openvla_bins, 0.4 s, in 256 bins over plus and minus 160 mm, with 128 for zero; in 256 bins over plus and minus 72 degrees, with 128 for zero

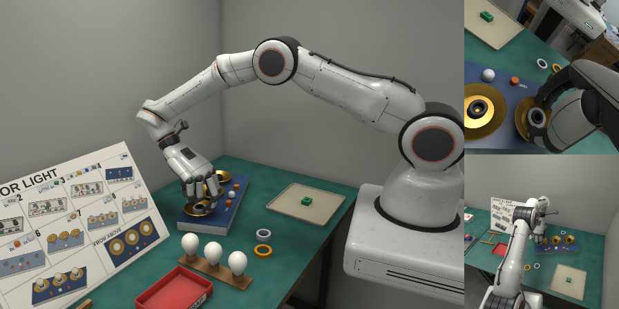R -98 146 1053, 3 92 39, 83 20 -52, 46, tips 21 33 176, 34 100 178, 9 100 178, -14 57 94, -30 55 84. Base. Camera 594, -1 -93 -37

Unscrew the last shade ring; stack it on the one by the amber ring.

129 131 128 128 168 144 59 128 132 128 128 124 128 128 122 128 128 128 128 128 128 128 128 128 128
